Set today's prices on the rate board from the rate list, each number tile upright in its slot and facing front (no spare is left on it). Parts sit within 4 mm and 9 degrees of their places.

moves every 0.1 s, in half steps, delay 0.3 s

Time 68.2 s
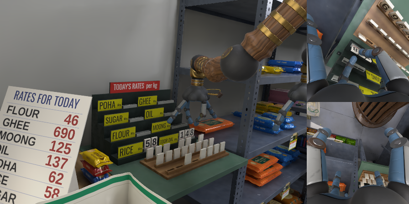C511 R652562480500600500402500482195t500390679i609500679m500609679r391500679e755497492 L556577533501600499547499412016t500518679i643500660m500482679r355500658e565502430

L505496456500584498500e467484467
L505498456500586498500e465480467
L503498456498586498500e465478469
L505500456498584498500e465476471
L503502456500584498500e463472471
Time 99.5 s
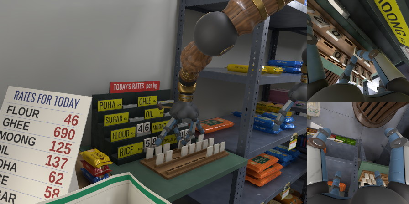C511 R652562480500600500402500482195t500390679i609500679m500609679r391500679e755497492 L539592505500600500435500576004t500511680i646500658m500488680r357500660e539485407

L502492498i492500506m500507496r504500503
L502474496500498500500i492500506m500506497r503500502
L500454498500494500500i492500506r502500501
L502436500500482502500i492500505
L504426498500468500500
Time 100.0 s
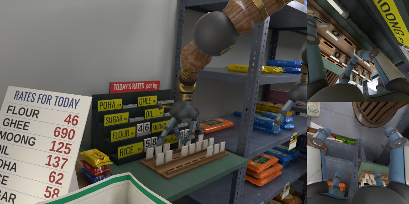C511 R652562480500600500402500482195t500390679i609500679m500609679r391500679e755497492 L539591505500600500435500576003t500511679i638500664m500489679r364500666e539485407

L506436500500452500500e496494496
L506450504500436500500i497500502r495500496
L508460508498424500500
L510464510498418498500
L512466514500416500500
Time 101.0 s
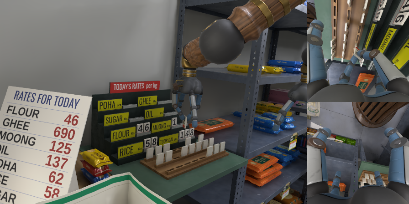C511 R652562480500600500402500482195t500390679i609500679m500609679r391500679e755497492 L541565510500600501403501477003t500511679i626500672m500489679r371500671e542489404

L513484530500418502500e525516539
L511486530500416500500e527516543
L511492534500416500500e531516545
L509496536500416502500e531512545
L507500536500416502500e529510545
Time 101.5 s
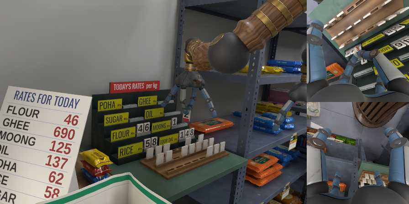C511 R652562480500600500402500482195t500390679i609500679m500609679r391500679e755496492 L545561518500600500449500414003t500511679i626500672m500489679r371500671e551496413

L503502536502416502500e527508543
L499510536502418502500e525504545
L495516540502424502500e521498549
L487530550502442502500
L481540556502460502500
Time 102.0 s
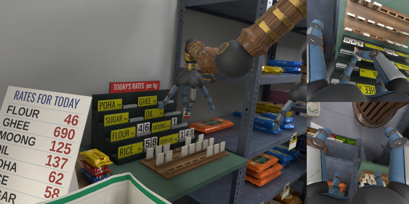C511 R652562480500600500402500482195t500390679i609500679m500609679r391500679e755497492 L545561528501600499527499404003t500511679i626500672m500489679r371500671e559500424

L479538547502478502500
L481528530502490502500
L490512512
hold
hold
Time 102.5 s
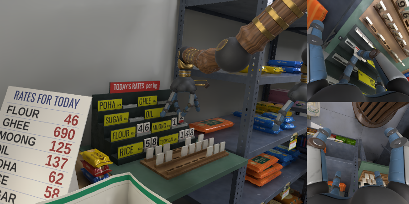C511 R652562480500600500402500482195t500390679i609500679m500609679r391500679e755497492 L541571541501600499565499424003t500511679i626500672m500489679r371500671e562496439

L502498498
hold
hold
L502500498
L502504496502500500500
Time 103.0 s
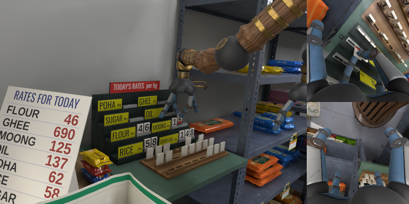C511 R652562479500600500402500482195t500390679i609500679m500609679r391500679e755497492 L540572542500600500565500424003t500511679i626500672m500489679r371500671e563496440

L502508496
L502508498
L502508498
L502506498
L502504498
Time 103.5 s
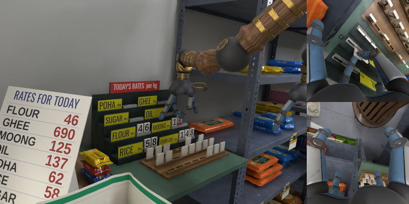C511 R652562480500600500402500482195t500390679i609500679m500609679r391500679e755497492 L540574542500600500565500424003t500511679i626500672m500489679r371500671e563496440

hold
hold
hold
Lt500498499m500503499r499500500
Lt500499500m500501500
Lt500501500m500499500
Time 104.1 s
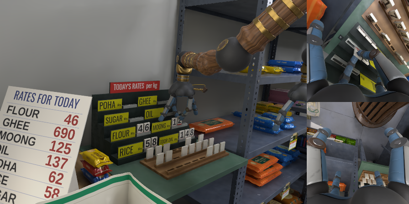C511 R652562480500600500402500482195t500390679i609500679m500609679r391500679e755497492 L540575542500600500565500424003t500511679i626500672m500489679r371500671e564496440

Lt500502500m500498500
Lt500503499m500498499r502500502
Lm500498499r503500502
Lt500501500m500498500r502500501
Lr501500500
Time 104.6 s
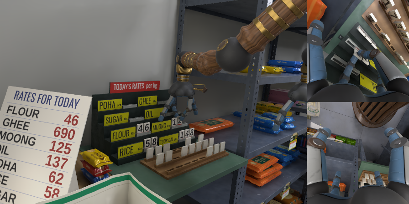C511 R652562480500600500402500482195t500390679i609500679m500609679r391500679e755497492 L540575542500600500565500424007t500513679i626500672m500487680r370500670e564496440

L504484498500502500500t500503500i506500496m500496500r497500498
L504464496500504500500i513500491r488500491
L504444486500512500500i515500489r481500486
L509434470500522500500i513500491r486500490e479498473
L513446462500540500500i508500494e477498467
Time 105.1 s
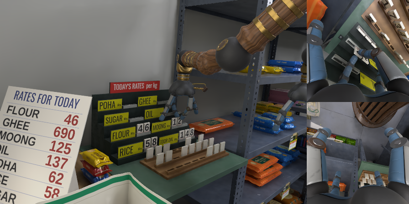C511 R652562480500600500402500482195t500390679i609500679m500609679r391500679e755497492 L540573542500600500564500423012t500516679i629500670m500484679r375500674e563496440

L511468462500558500500i505500496r495500496e479496469
L513486464498572498500r495500495
L511494466498582500500r495500495
L511498468498586500500i501500499r495500496
L511502468498586500500e471486475
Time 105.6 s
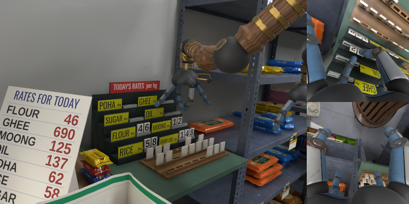C511 R652562479500600500402500482195t500390679i609500679m500609679r391500679e755497492 L542561535499600501532502405016t500518678i645500659m500482679r359500662e559497431

L511506466498586500500r495500496e469482475
L509510466498586500500r495500496
L509512470498586498500r497500497
L511514472498588498500
L509516474500588500500r498500498
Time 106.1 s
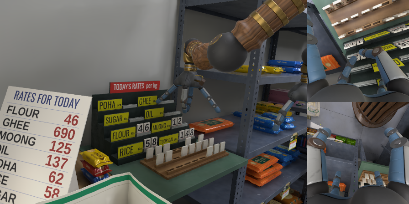C511 R652562480500600500402500482195t500390679i609500679m500609679r391500679e755497492 L544562526499600501452500412016t500518678i646500658m500482679r356500660e552495422

L509518474500586500500e472476483
L509520476500586500500e470472489
L507522478500586500500
L507522480498586498500
L506524482498588498500
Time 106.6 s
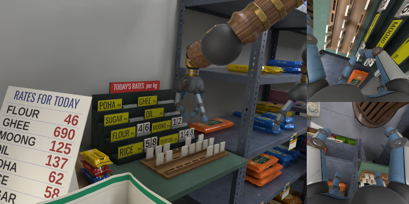C511 R652562480500600500402500482195t500390679i609500679m500609679r391500679e755497492 L546567519499600501403500477016t500518678i646500657m500482679r356500659e546491415

L506532482500586500500
L506542482502580500500
L506548484500562500500
L504552488500540500500
L504542494500520500500
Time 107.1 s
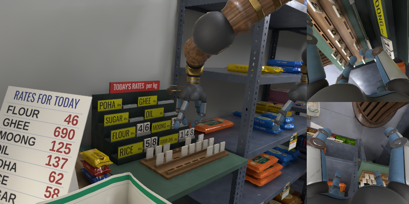C511 R652562480500600500402500482195t500390679i609500679m500609679r391500679e755497492 L547576514500600500418500557016t500518678i646500657m500482679r356500659e539484412

L504518496
L502500498502500500500
hold
hold
L502514498
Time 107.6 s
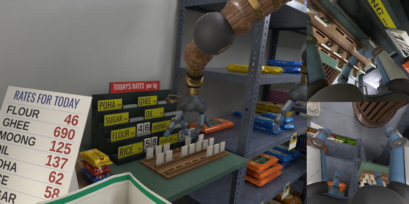C511 R652562480500600500402500482195t500390679i609500679m500609679r391500679e755497492 L548586512500600499436501577016t500518678i646500657m500482679r356500659e539484413

L502530500t500498500m500502500r498500498
L502530500t500498499i498500502m500504498r499500499
L502520498t500499500i500500499m500502500r498500498
Lt500496500i500500499m500504500
L502500498t500497501i501500499m500503501
